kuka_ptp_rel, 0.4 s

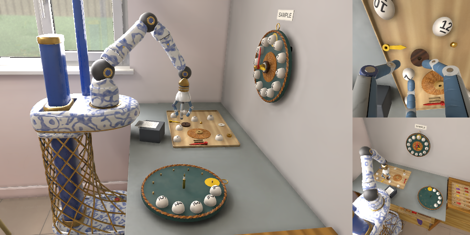R joints -33 44 -21 109 27 33 36, 476 127 72, -2 0 -100, 75 -66 -1, 53, tips 0 -35 146, 30 18 146, -30 17 146. Torso joints 581. Base. Camera 259 -1326 660, 11 92 -38, 99 -11 3

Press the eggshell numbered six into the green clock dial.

PTP_REL {A1 -8.62, A2 6.46, A3 -0.14, A4 -13.49, A5 -1.85, A6 6.41, A7 9.99}
GRIP(53.1)
